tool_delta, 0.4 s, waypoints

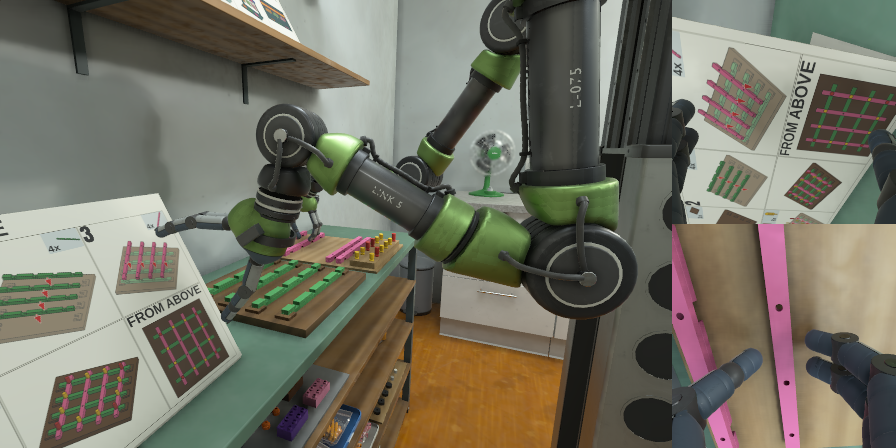R -107 293 1188, 0 100 0, 92 0 -40, 32, tips 0 -25 145, 12 24 146, -12 24 146. L -193 170 477, -81 56 17, 55 83 -12, 126, tips 0 75 145, 12 -74 147, -12 -74 147. Base. Camera 336, 0 21 98, 100 0 0

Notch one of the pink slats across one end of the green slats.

R500500516501499500487t500506500i500493500m500493500 L500500500 B500500500
